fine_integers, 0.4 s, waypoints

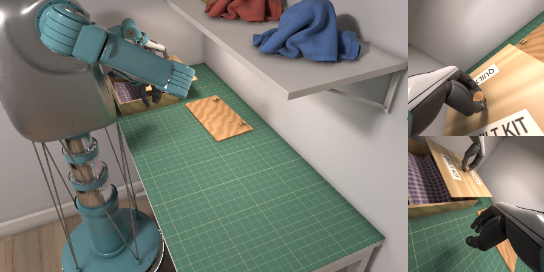R 307 46 903, 0 0 -100, 91 40 0, 20, tips 15 29 124, 21 64 125, 4 64 125. L 451 294 919, 1 0 -100, -100 -7 -1, 23, tips 16 -27 124, 21 -65 126, 4 -65 125. Base. Camera -54 -1088 1587, 37 71 -59, 87 -49 -4
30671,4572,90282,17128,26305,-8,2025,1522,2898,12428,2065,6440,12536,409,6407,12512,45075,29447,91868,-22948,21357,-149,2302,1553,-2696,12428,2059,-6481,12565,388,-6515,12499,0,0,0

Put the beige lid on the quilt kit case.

30647,4561,90292,17125,26296,-6,2092,1514,2862,12440,2063,6459,12540,412,6350,12498,39636,29961,91836,-23126,21316,-46,827,1755,-5996,11128,1981,-4266,11692,459,-5475,12099,-20,2,1
